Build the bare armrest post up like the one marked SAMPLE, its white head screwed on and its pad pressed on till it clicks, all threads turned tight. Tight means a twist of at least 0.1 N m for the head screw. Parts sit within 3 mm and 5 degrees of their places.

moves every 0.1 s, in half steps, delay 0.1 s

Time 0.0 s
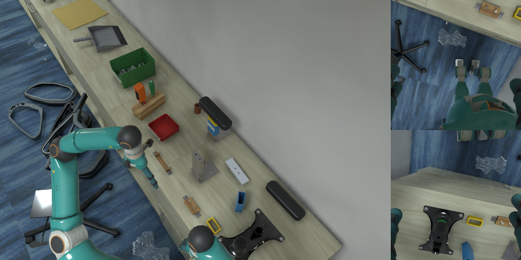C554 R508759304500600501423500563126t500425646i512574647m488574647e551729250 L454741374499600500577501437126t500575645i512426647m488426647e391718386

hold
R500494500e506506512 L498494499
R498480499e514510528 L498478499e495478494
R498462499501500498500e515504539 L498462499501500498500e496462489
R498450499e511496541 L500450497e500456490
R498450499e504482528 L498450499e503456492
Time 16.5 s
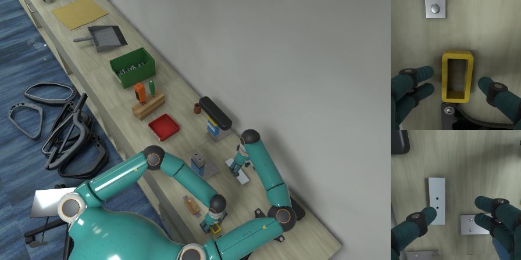C554 R556784404499600500419500442045t500468645i512530646m488530646e577740333 L526828356500600500584501554053t500536646i512466646m488466646e467736387

L500510500
L500504500
hold
hold
R502516514500502500500t500495500i500505500m500505500 Lt500496500i500504500m500504500
R504534528500504500500t500493500i500508500m500508500 Lt500488500i500512500m500512500
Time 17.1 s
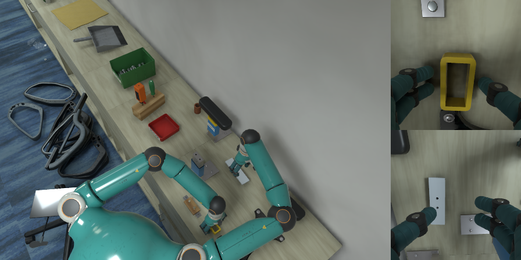C554 R556784404499600501418500442045t500468645i512530646m488530646e577740334 L526830356500600500584500554053t500536646i512466646m488466646e467737387

R506550538498504499500 Lt500488500
R507554543498504499500 Li500508500m500508500
R506558545500506500500 Lt500491498i500506499m500506499
R506558545501506498500 Lt500480492i500515495m500515495
R506558545501506498500 Lt500469485i500524491m500524491
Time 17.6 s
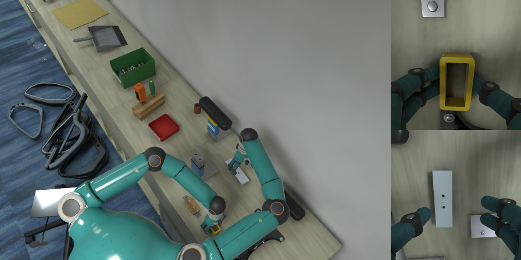C554 R558798415499600499416499446059t500461645i512538646m488538646e573747343 L526830356500600500584500554033t500525646i512475647m488475647e467737387

R506556542501504498500e479520537 L500496500t500468484i500526490m500526490
R506548535501504498500 L500476500t500468484i500527489m500527489
R504534528 L499450502t500469485
R502518514 L499428504
L498418509
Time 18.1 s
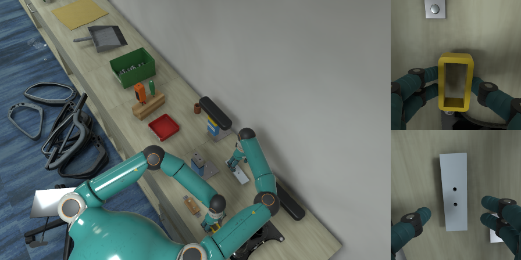C554 R559810424500600499414500449060t500461645i512538646m488538646e569752350 L525823356500600500584500554030t500523645i512476646m488476646e465731388

R500500500 L497414513
L494412521e472450507
L493412530
L489414537500498500500
L488418549
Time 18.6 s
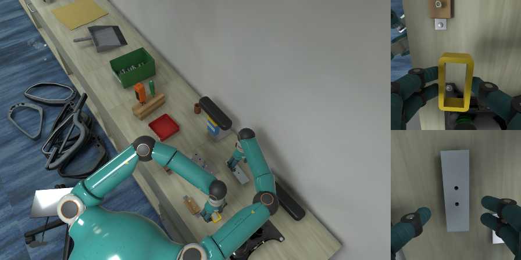C554 R559810424500600500414500449060t500461645i512538646m488538646e569752350 L524799362500600500584500554030t500523645i512476646m488476646e457719391

L485424559
L482430569502498501500
L479438580
L478446589
L476456595500498500500
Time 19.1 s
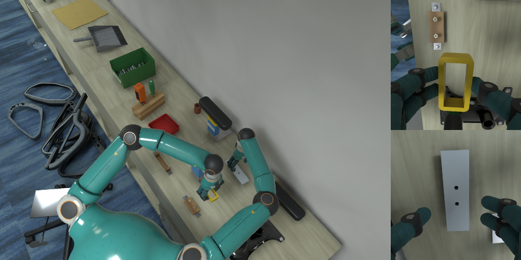C554 R559810424500600500414500449060t500461645i512538646m488538646e569752350 L519780380500600500583500556030t500523645i512476646m488476646e446713399

L474464601
L472470607502498501500
L470476608502498501500
L473480605502498501500
L478482589
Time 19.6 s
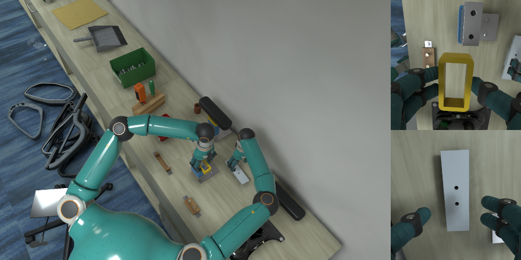C554 R559810424500600500414500449060t500461645i512538646m488538646e569752350 L512772407500600500582500557030t500523645i512476646m488476646e437715407

L483486565500498500500
L492492534
L497498510
hold
hold
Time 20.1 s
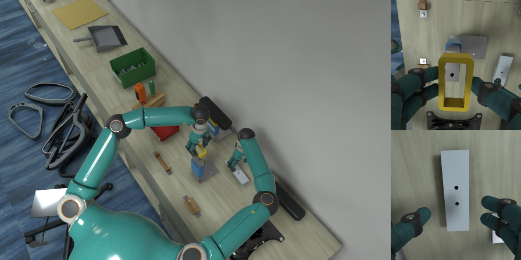C554 R559810424500600500414500449060t500461645i512538646m488538646e569752350 L509769419500600500582500558030t500523645i512476646m488476646e435716409

R500502500 L500504500
R499518502500502500500 L497522498
R497536500 L495542496
R497550500 L495540496499498502500
R497554500 L497526498
